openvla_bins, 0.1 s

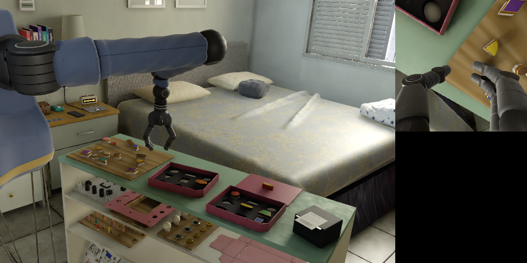R -181 67 1852, -8 93 35, -100 -5 -7, 46, tips 0 -35 177, 15 33 178, -15 34 178. Base. Camera 798, 5 -94 -35

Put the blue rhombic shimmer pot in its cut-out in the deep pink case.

113 122 143 128 119 124 77 128 128 128 128 128 128 128 128 128 128 128 128
